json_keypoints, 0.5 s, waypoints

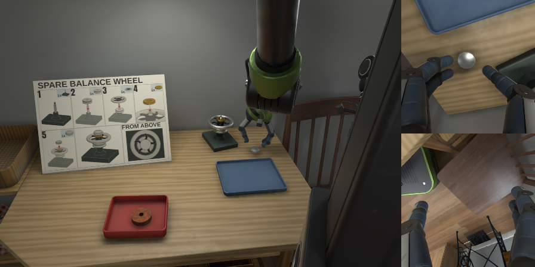R 566 -21 119, 0 0 -100, 100 0 0, 126, tips 0 -75 146, 12 74 147, -12 74 147. L 580 292 52, 0 0 -100, -13 99 0, 45, tips 0 31 145, 12 -31 147, -12 -31 146. Base. Camera -331 151 640, 79 31 -53, 37 -93 2
{"right": {"points": [566.6, -20.6, 239.5, 493.3, -20.8, 119.6, 639.4, -20.8, 119.3], "thumb": [0.0, -74.8, 145.6], "index": [11.5, 73.6, 146.7], "middle": [-11.5, 73.6, 146.7]}, "left": {"points": [580.3, 291.6, 172.3, 575.8, 324.2, 52.4, 584.5, 259.8, 52.1], "thumb": [0.0, 31.5, 145.2], "index": [11.5, -30.8, 146.7], "middle": [-11.5, -30.5, 146.4]}, "base": [0.0, 0.0, 0.000]}

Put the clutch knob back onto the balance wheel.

{"right": {"points": [566.6, -20.6, 239.4, 493.3, -21.0, 119.6, 639.4, -20.9, 119.3]}, "left": {"points": [580.5, 291.1, 152.3, 576.0, 323.8, 32.4, 584.7, 259.2, 32.2], "thumb": [0.0, 31.8, 145.3], "index": [11.5, -30.2, 146.4], "middle": [-11.5, -30.2, 146.4]}, "base": [-0.1, -0.1, 0.000]}
